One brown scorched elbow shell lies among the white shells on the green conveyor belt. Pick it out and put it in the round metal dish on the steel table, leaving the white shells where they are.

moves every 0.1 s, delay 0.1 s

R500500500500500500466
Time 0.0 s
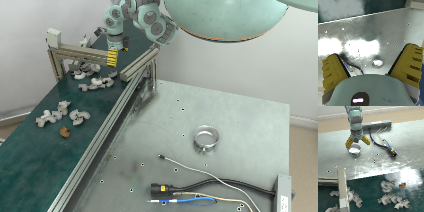C542 R455680517500600501532499595087e494634505

R497501497500502500500
R492502493500504500500e495498503
R482504486499508500500e487496507
R473506478499513499500e477496509
R465507472499517500500e468497509
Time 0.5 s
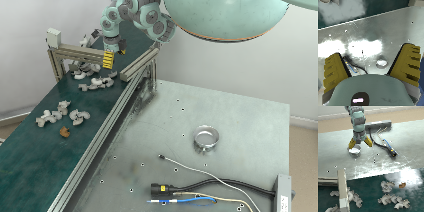C542 R448682512501600500542500591077e488633507

R462508470500518500500e462497507
R461507471499519500500e458498503
R460507470499519500500e456500497
R460507470499520500500e456504491
R460508469500519500500e456505486
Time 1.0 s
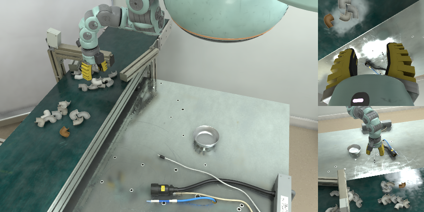C542 R428686496501600498569501572055e467633508

R459508470500519500500e457504482
R459508470500519500500e457501479
R459507470500519500500e459502474
R459507470500519501500
R462507471500518501500
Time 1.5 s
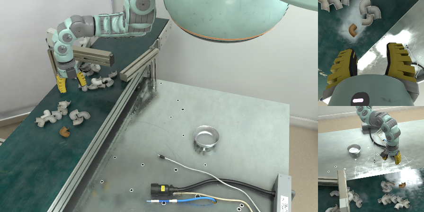C542 R407691480502600496589500545055e445635496

R466506474500516501500
R474505481500512500500
R483503487500508500500
R490501494500504501500
hold
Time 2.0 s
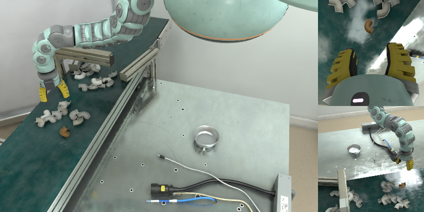C542 R395693470502600495596500527055e434636484

hold
R501501501500500500500
hold
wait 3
R500501500
R500505500e500503501
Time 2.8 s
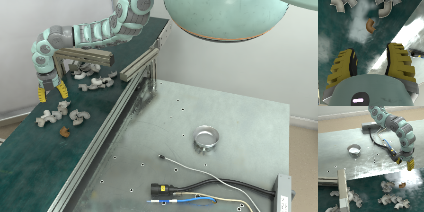C542 R395693471501600495596500527055e434636484

R501511500e500510501
R501517500e500517501
R500523500e500523500
R500528500e500526498
R501528501e500525498
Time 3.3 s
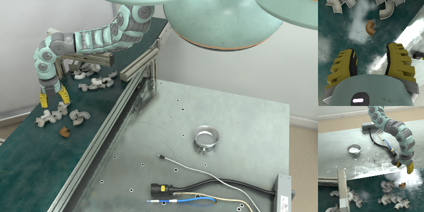C542 R395703470501600495596500527055e434645484

R500524501e500522499
R500521500e500521500
R500521500e500522500
R500521500e500522500
R499521500e500522500
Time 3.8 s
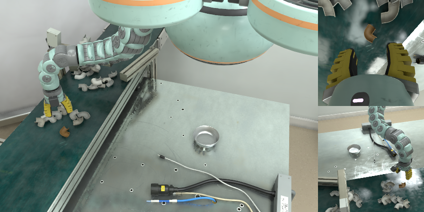C542 R395715471501600495596500527055e434656484

R500521500e500522500
R501522500e500522500
R500522500e500522500
R500521500e500522500
R500517500e500520501
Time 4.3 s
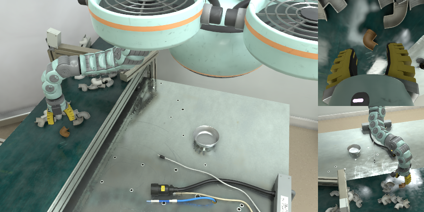C542 R395726471501600495596500527055e434668484

R500511500e500514502
hold
hold
hold
hold
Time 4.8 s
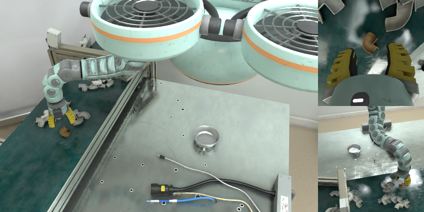C542 R395728471501600495596500527055e434671484

hold
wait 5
R500505498
R501510495500499500500
R501517494500498500500
R500521496500497500500
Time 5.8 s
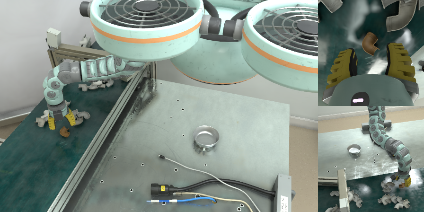C542 R395732469502600495596500528055e434673482

R500521498
R500518500
R500512500
R499507500
hold
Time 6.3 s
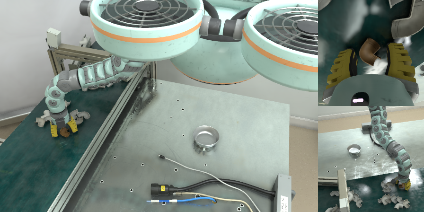C542 R395741469502600495595500530055e433675478

R499501500
hold
R500500500500499500473
hold
R500500500
hold
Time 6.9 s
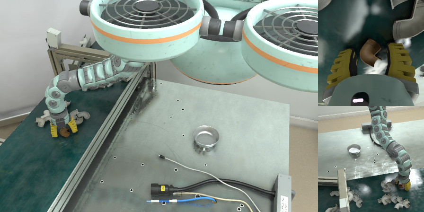C542 R395741469502600495595500531053e433675478

hold
hold
hold
hold
R501501500500500500493
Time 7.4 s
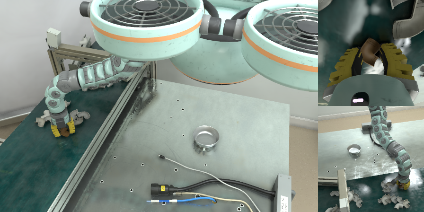C542 R395741469502600495595500531032e433675478

hold
hold
hold
hold
hold
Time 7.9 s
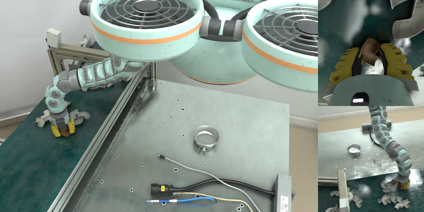C542 R395740469502600495595500531031e433675478

R500496500
R501490500
R503480501
R508474504500501500500
R517472512e515490529
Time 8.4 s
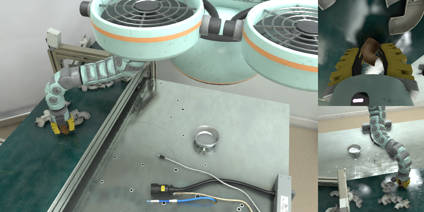C542 R397733469501600495595501531031e436674483

R526474519499500499500e521489536
R536481526e529491538
R542488529e537492538
R547495532e543494535
R549499532e547496530
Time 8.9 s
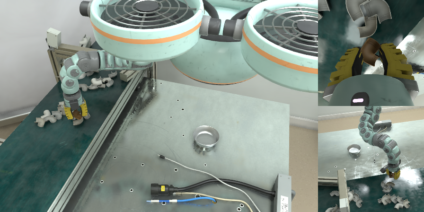C542 R414724482500600496595501531031e452669501

R550502531499500498500e551499523
R551504529e554503515
R552505526499500499500e557505506
R553507524e559506497
R553508522e558504490
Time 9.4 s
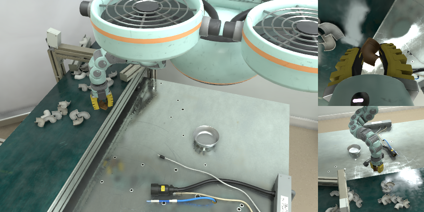C542 R440725497501600495595500531031e480670507

R553509520e556503482
R555509517e552503474
R555510515500500500500e547503467
R555511511e541502461
R554510509e533500460
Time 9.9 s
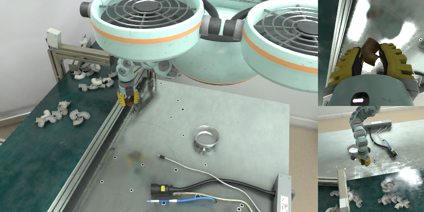C542 R468730506501600495595500531031e506671493

R555510506500500500500e525501460
R556511504e519501462
R556512501e514501464
R556511498e510502468
R556511495e507503471
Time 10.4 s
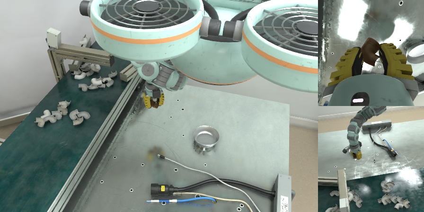C542 R497736507501600495595501530031e515672474

R556512492501500499500e505505475
R555512489e503507479
R555512486e503508483
R554513483e504509487
R553514480e506509491
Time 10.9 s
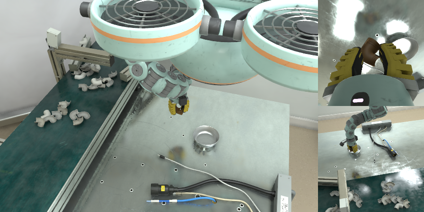C542 R525742500500600495595501530031e517676464

R551515477500500498500e509507494
R550515476e513504497
R545517475
R538518477
R526516485
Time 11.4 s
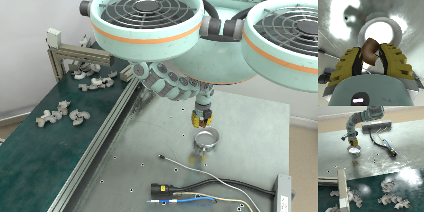C542 R548751488500600496595501530031e523679463

R514514491499500498500
R505509498
hold
hold
R500500500
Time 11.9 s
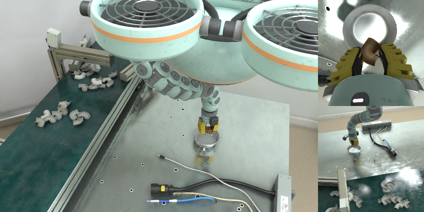C542 R552755485502600495595500530031e524681464

hold
R500503502
R499508504
R499514505
R499519505
R500522504
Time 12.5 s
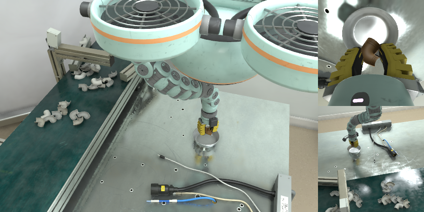C542 R551759487501600495595500530031e524684469

R499524501
R500522500
R500519498499500499500
R500514499
R499509499
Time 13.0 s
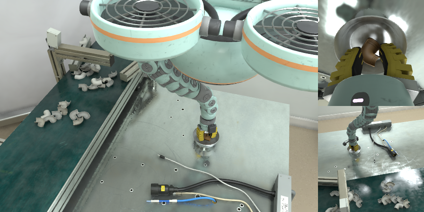C542 R551771488501600496595500530031e524688480

R500505499
R500502500499499500500
hold
hold
hold
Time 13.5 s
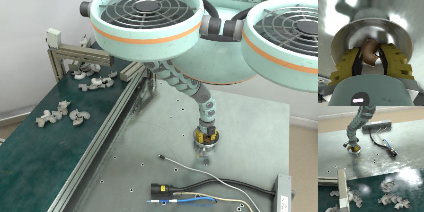C542 R551773488502600495595500531031e524688484

hold
hold
R500499500
hold
hold
hold
